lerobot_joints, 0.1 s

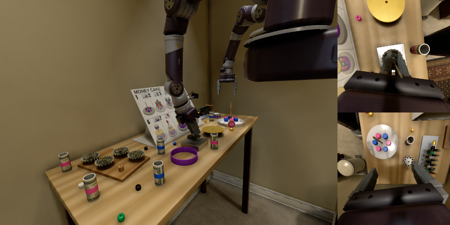R joints 43 53 11 78 12 49 29, 405 -463 987, -3 24 -97, 99 16 1, 94. L joints -13 49 42 83 71 27 14, 364 20 866, -14 -41 -90, -95 32 1, 14. Torso joints 842. Base. Camera 26 567 1097, 65 -73 -21, -76 -65 -7
{"right_j1.pos": 42.9, "right_j2.pos": 53.4, "right_j3.pos": 10.8, "right_j4.pos": 78.0, "right_j5.pos": 11.6, "right_j6.pos": 49.1, "right_j7.pos": 29.3, "right_grip.pos": 100, "left_j1.pos": -12.7, "left_j2.pos": 49.0, "left_j3.pos": 41.7, "left_j4.pos": 82.9, "left_j5.pos": 71.4, "left_j6.pos": 27.2, "left_j7.pos": 14.4, "left_grip.pos": 15, "t1.pos": 842.3, "forward.pos": 0.0, "left.pos": 0.0, "turn_left.pos": 0.0}

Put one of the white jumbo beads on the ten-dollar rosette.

{"right_j1.pos": 42.9, "right_j2.pos": 53.4, "right_j3.pos": 10.8, "right_j4.pos": 78.0, "right_j5.pos": 11.6, "right_j6.pos": 49.1, "right_j7.pos": 29.3, "right_grip.pos": 100, "left_j1.pos": -12.7, "left_j2.pos": 49.1, "left_j3.pos": 41.6, "left_j4.pos": 83.0, "left_j5.pos": 71.1, "left_j6.pos": 27.2, "left_j7.pos": 14.7, "left_grip.pos": 28, "t1.pos": 842.2, "forward.pos": 0.1, "left.pos": -0.1, "turn_left.pos": 0.0}
